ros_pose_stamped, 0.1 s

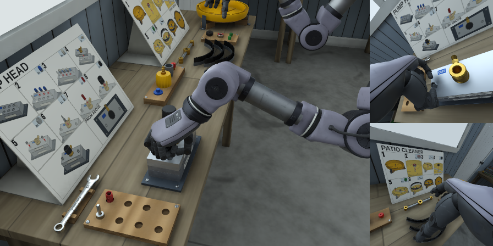R 553 -177 1076, 28 18 -94, 62 -78 3, 96, tips 15 -12 123, 26 105 124, 5 106 125, -16 106 122, -40 102 103. L 533 473 937, 0 -1 -100, -94 -35 1, 14, tips 16 -26 108, 23 -67 110, 5 -43 74, -11 -40 66, -27 -37 59. Base. Camera 339 1052 1474, 21 -78 -59, -97 -26 0
right_pose: {position: {x: 0.5534, y: -0.1769, z: 1.0762}, orientation: {x: -0.929, y: -0.329, z: -0.163, w: 0.039}}
right_gripper: {position: 0.0960}
right_thumb: {thumb_x: 0.0150, thumb_y: -0.0121, thumb_z: 0.1231}
right_index: {index_x: 0.0259, index_y: 0.1054, index_z: 0.1244}
right_middle: {middle_x: 0.0050, middle_y: 0.1063, middle_z: 0.1253}
right_ring: {ring_x: -0.0161, ring_y: 0.1062, ring_z: 0.1217}
right_little: {little_x: -0.0397, little_y: 0.1020, little_z: 0.1032}
left_pose: {position: {x: 0.5333, y: 0.4727, z: 0.9366}, orientation: {x: 0.821, y: -0.571, z: 0.001, w: 0.004}}
left_gripper: {position: 0.0139}
left_thumb: {thumb_x: 0.0159, thumb_y: -0.0260, thumb_z: 0.1083}
left_index: {index_x: 0.0227, index_y: -0.0666, index_z: 0.1095}
left_middle: {middle_x: 0.0050, middle_y: -0.0431, middle_z: 0.0737}
left_ring: {ring_x: -0.0113, ring_y: -0.0404, ring_z: 0.0655}
left_little: {little_x: -0.0270, little_y: -0.0372, little_z: 0.0589}
base: {forward: 0.0000, left: 0.0000, turn_left: 0.000}

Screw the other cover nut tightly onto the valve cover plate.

right_pose: {position: {x: 0.5536, y: -0.1766, z: 1.0763}, orientation: {x: -0.929, y: -0.329, z: -0.163, w: 0.039}}
right_thumb: {thumb_x: 0.0150, thumb_y: -0.0120, thumb_z: 0.1231}
left_pose: {position: {x: 0.5335, y: 0.4731, z: 0.9369}, orientation: {x: 0.830, y: -0.558, z: -0.001, w: 0.001}}
left_gripper: {position: 0.0141}
left_thumb: {thumb_x: 0.0158, thumb_y: -0.0261, thumb_z: 0.1083}
left_index: {index_x: 0.0227, index_y: -0.0667, index_z: 0.1096}
left_middle: {middle_x: 0.0050, middle_y: -0.0432, middle_z: 0.0738}
left_ring: {ring_x: -0.0115, ring_y: -0.0401, ring_z: 0.0650}
left_little: {little_x: -0.0270, little_y: -0.0373, little_z: 0.0596}
base: {forward: -0.0001, left: -0.0001, turn_left: 0.000}
